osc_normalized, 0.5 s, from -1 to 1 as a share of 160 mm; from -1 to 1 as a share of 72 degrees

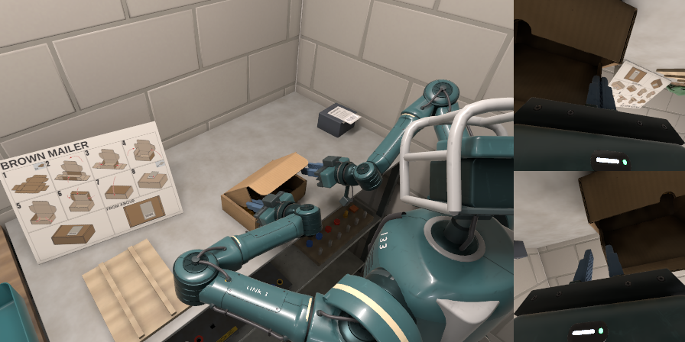R 472 -124 126, 90 7 -43, -6 100 3, 24. L 486 96 107, 91 9 -41, -13 99 -7, 2. Base. Camera -18 516 825, 56 -49 -67, -66 -75 0

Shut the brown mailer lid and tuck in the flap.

[0.004, -0.149, 0.192, -0.145, 0.178, 0.323, 0.56, 0.002, 0.003, -0.003, 0.000, 0.000, 0.000, 1.00, 0.000, 0.000, 0.000]
